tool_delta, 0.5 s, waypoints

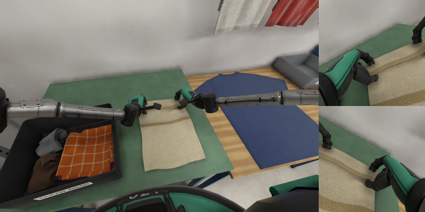R 109 522 456, -29 94 19, -19 -25 95, 36, tips 15 22 124, 23 72 125, 6 73 125, -10 40 66, -21 39 59. L -74 520 420, 18 94 29, 20 26 -95, 36, tips 15 -21 124, 24 -72 126, 7 -72 125, -10 -40 66, -21 -39 59. Base. Head -11 49. Camera 1411, 0 77 64, 100 -1 0

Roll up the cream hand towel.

R501497498503500501501t500500500i500500500m500500500r500500499l500500500 L500502497497499499501t500500500i500500500m499499500r500500500l501500499
